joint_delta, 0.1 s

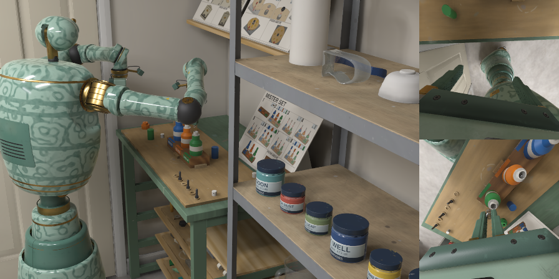R joints 68 78 -46 115 -138 133 57, 398 -408 197, 1 1 -100, 95 31 1, 11. L joints 107 -4 -81 99 140 -119 95, 327 -94 231, 0 0 -100, -76 -64 0, 110. Torso joints 321. Base. Camera -1300 -1532 873, 80 50 -35, 53 -85 0

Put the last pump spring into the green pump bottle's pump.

R509480485489487497505496 L498500499499499500499500 B500500500
